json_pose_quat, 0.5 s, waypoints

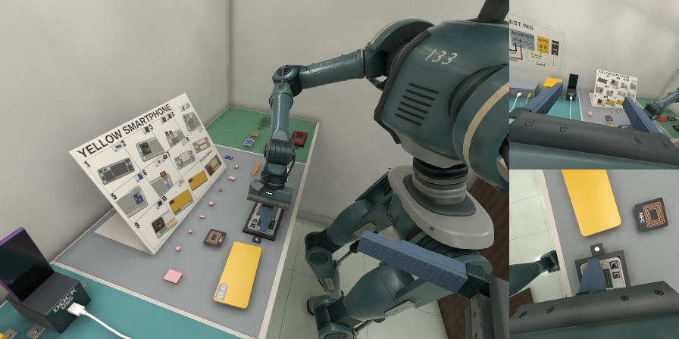R 379 53 29, 9 33 -94, 97 -26 0, 0. L 334 427 369, 86 -50 -7, -50 -86 5, 110. Base. Camera 412 519 546, 1 -82 -58, -100 -5 6
{"right": {"position": [0.379, 0.053, 0.029], "rotation": [0.106, -0.781, -0.599, -0.140], "gripper": 0.000}, "left": {"position": [0.334, 0.427, 0.369], "rotation": [0.193, 0.710, -0.174, 0.654], "gripper": 0.110}, "base": [0.000, 0.000, 0.000]}

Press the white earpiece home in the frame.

{"right": {"position": [0.375, 0.043, 0.040], "rotation": [0.103, -0.787, -0.592, -0.137]}}
